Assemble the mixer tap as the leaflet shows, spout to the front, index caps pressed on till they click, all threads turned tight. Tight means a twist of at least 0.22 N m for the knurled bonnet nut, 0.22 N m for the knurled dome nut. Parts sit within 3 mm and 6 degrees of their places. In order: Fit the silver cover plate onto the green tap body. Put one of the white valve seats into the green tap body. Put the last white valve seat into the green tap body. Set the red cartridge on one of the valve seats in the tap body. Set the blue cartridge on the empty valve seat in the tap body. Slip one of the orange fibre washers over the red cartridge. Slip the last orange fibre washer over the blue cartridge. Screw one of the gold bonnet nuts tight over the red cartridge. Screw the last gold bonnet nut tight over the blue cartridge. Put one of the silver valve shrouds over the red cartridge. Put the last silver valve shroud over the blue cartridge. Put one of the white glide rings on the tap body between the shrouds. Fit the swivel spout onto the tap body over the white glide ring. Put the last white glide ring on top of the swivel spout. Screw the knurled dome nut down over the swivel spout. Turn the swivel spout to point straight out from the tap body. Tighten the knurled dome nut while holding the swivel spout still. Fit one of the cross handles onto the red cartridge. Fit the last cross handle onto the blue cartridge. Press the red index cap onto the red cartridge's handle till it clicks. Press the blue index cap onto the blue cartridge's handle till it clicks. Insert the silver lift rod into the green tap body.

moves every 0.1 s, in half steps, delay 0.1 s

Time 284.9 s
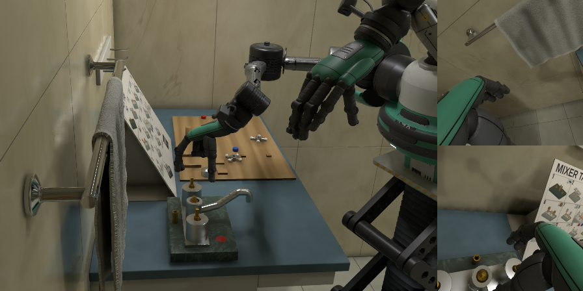C524 R493630511491598484410499543070t515505626i524590626m506589625r490540566l479539560e537582592 L545569432501600500590499544096t515512623i521394624m504394625r487393622l472396602e625577419

R508500576505438497500t500508500i500496500m500495500e538492615
R507500574505438497500t500511500i500496500m500497500
R507498574505438497500t500504500m500498500l500500499
R506500577506438499500i500498500m500499500l500501500
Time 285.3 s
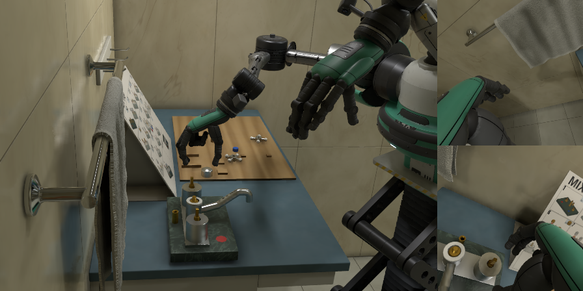C524 R494630527499599486400499500054t515511625i524581626m506579625r490540566l479539560e545581616 L545569432501600500590499544096t515512623i521394624m504394625r487393622l472396602e625577419

R505500575504438500500t499500500l500501500
R505500575504438500500t500506500i500497500m500498500r500500499
R507498574504438503500t500502500i500499500m500501500r500500501l500499500
R507498574504438505500t500503500i500498500m500499500r500500501l500499500
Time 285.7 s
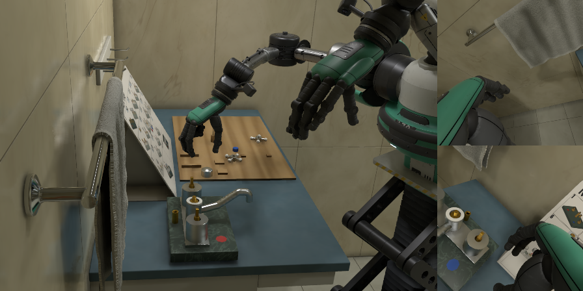C524 R496630543504600491410499456049t515514624i524578626m506578625r490540566l479540559e557582634 L545569432501600500590499544096t515512623i521394624m504394625r487393622l472396602e625577419

R506498577504438505500t499500500i500501500m500501500
R505500575504438505500t499500500
R506502573504438503500t500499500
R506508568504438503500t501500500
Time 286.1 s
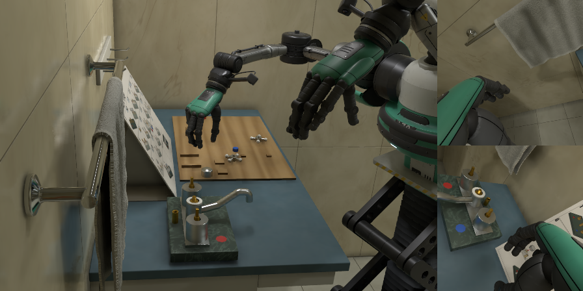C524 R497629559503600496437498422047t514516624i524578626m506578625r490540566l478539559e567582643 L545569432501600500590499544096t515512623i521394624m504394625r487393622l472396602e625577419

R507516561504436505500
R505530551504446503500
R504548545503464501500
R504564536503480501500
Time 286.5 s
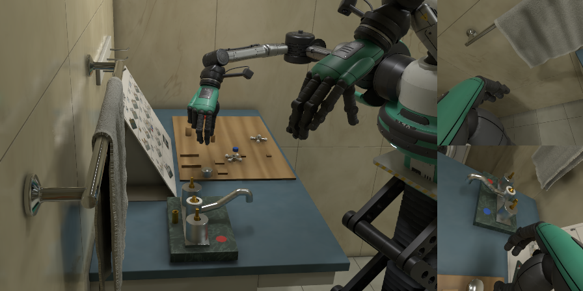C524 R498633572500600499475499403048t515515624i524578626m506578625r490540566l478539559e570583644 L545569432501600500590499544096t515512623i521394624m504394625r487393622l472396602e625577419

R504574522
R503570510
R501554502
R502532499
